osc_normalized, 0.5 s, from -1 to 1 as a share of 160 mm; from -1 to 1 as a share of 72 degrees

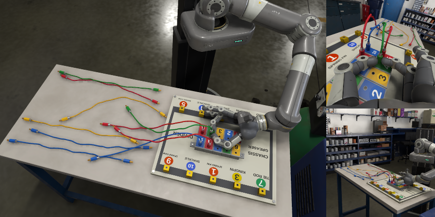R 490 -115 57, -17 -94 -28, -98 12 16, 8, tips 0 -20 160, 30 95 176, 0 12 161, -30 94 176. Base. Camera 910 -409 919, -55 12 -83, 22 97 0

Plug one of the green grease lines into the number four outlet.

[-0.005, -0.017, 0.086, 0.000, 0.000, 0.000, 0.83, 0.000, 0.024, -0.014, 0.000, 0.167, -0.103, 0.000, 0.005, -0.006, 0.000, 0.164, -0.103, 0.000, 0.000, 0.000]
